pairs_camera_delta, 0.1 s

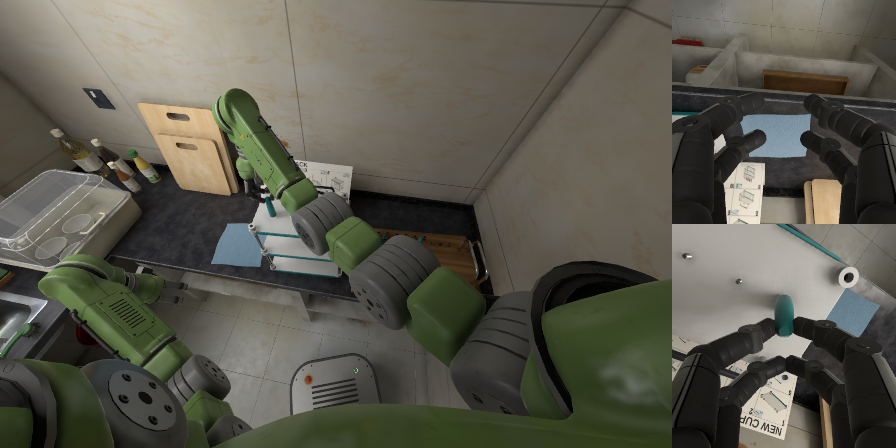R -213 -91 685, 0 58 81, -93 30 -21, 10, tips 18 -12 146, 18 14 146, -18 7 144, -18 -5 143. L -484 201 659, 2 38 92, -99 -9 6, 32, tips 18 24 146, 18 -24 147, -18 -24 146, -18 24 146. Base. Camera 902, 0 -58 -81

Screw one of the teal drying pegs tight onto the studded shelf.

R: position x=+10 y=+0 z=+0 rotation rx=-0.1 ry=+17.0 rz=+23.9 grip=-10 thumb thumb_x=+0 thumb_y=+13 thumb_z=-6 index index_x=+0 index_y=-20 index_z=-9 middle middle_x=+0 middle_y=-11 middle_z=-6 ring ring_x=+0 ring_y=+10 ring_z=-6 | L: position x=+0 y=+0 z=+0 grip=+1 thumb thumb_x=+0 thumb_y=+0 thumb_z=+0 index index_x=+0 index_y=+0 index_z=+0 middle middle_x=+0 middle_y=+0 middle_z=+0 ring ring_x=+0 ring_y=-1 ring_z=+0 | base forward=+0 left=+0 turn_left=+0.0
